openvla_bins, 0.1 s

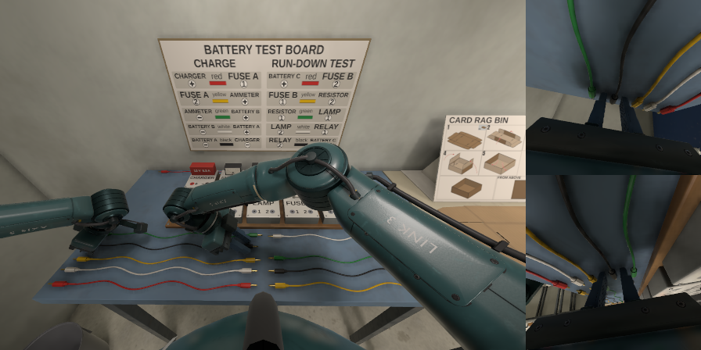R -48 194 489, 64 61 47, 1 -61 79, 24. L -479 193 492, -65 59 47, -1 61 -79, 24. Base. Head 0 38. Camera 471, 0 -79 -62

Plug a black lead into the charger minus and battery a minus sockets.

128 128 128 128 128 128 0 128 128 128 128 128 128 0 128 128 128 128 128
